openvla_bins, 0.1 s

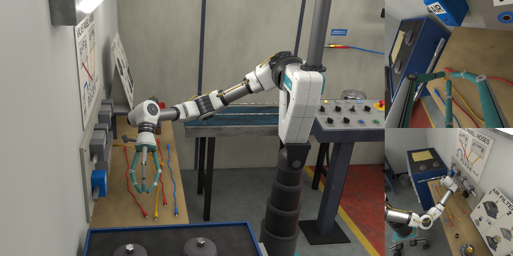R -164 211 1256, 1 93 -38, -6 38 92, 16, tips 0 -17 199, 11 6 200, -11 7 200. Base. Camera 1656, 4 -91 -41

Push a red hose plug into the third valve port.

128 135 128 128 128 128 24 128 128 128 128 128 128 128 128 128 128 128 128
